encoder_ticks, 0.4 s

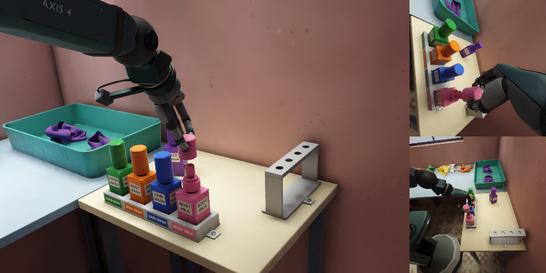R joints -11 -7 117 32 -30, 509 84 1000, 14 -28 -95, 82 57 -5, 29, tips 15 24 124, 24 68 125, 6 68 125. Torso joints 469. Base. Camera 7 -395 1269, 71 61 -35, 63 -78 -7
1922,1970,3377,2413,1705,29,15,24,124,24,68,125,6,68,125,469,0,0,2048

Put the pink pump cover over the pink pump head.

1925,1976,3390,2394,1701,15,17,37,121,23,60,124,6,63,123,469,0,0,2048
